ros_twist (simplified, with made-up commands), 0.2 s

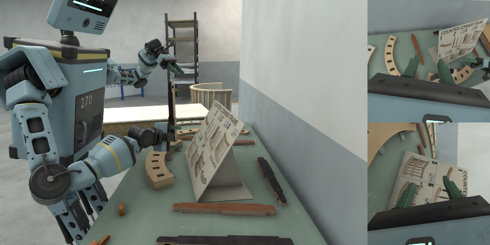R 455 -19 138, 53 80 -29, 3 32 95, 66. L 437 291 383, 69 -33 -65, -42 -91 1, 44. Base. Camera 571 -961 471, -9 96 -27, 100 9 -2

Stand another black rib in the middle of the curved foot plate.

right_twist: {linear: {x: 0.061, y: -0.230, z: -0.020}, angular: {x: 0.19, y: 0.84, z: -0.54}}
right_gripper: {position: 0.066}
left_twist: {linear: {x: 0.000, y: 0.000, z: 0.000}, angular: {x: 0.00, y: 0.00, z: 0.00}}
left_gripper: {position: 0.044}
cmd_vel: {linear: {x: 0.000, y: 0.000}, angular: {z: 0.00}}
